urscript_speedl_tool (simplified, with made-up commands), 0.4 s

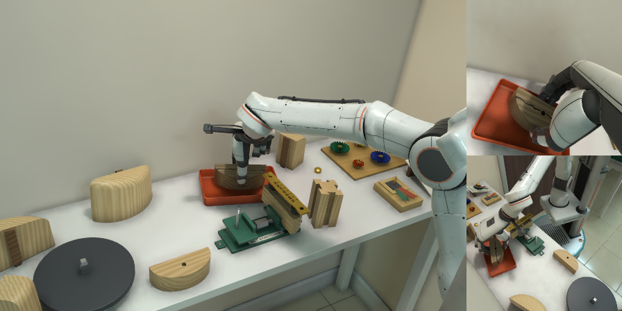R 73 813 1092, 0 100 1, 0 -1 100, 50, tips 20 30 177, 34 101 178, 8 101 178, -15 60 79, -31 60 72. Base. Camera 1681, 4 57 82, 100 -6 0

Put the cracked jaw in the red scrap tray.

speedl(in_tool([0.001, 0.001, 0.022, 0.00, 0.00, 0.00]), a=5)
rq_move(190)
set_thumb([0.000, 0.000, 0.000])
set_index([0.000, 0.000, 0.000])
set_middle([0.000, 0.000, 0.000])
set_ring([0.000, 0.000, 0.000])
set_little([0.000, 0.000, 0.000])
set_base([0.000, 0.000, 0.000])
